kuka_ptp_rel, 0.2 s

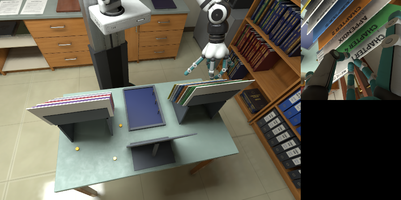R joints -16 34 85 -16 40 51, 743 157 448, 41 -6 -91, 82 -41 40, 18, tips 0 -17 146, 112 -37 129, 10 14 146, -10 14 146, -112 -37 130. Torso joints 897. Base. Camera 990 -401 978, -43 37 -82, 56 83 8

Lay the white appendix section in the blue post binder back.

PTP_REL {A1 -0.37, A2 0.53, A3 2.17, A4 -1.15, A5 -2.71, A6 1.78}
GRIP(18.2)
